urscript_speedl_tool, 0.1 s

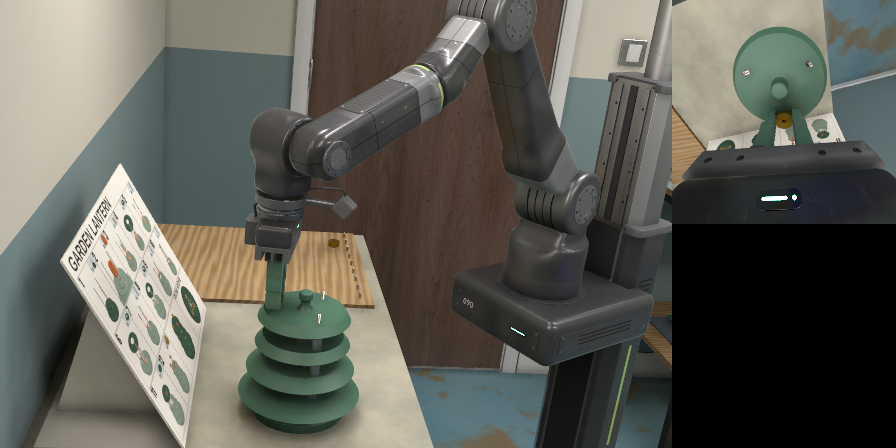R -43 483 1034, 0 100 0, -10 0 -100, 23. Base. Camera 1478, 3 34 94, 100 -9 0

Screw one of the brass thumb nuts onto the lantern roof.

speedl(in_tool([0.000, 0.000, 0.000, 0.00, 0.00, 2.06]), a=5)
rq_move(226)
set_base([0.000, 0.000, 0.00])
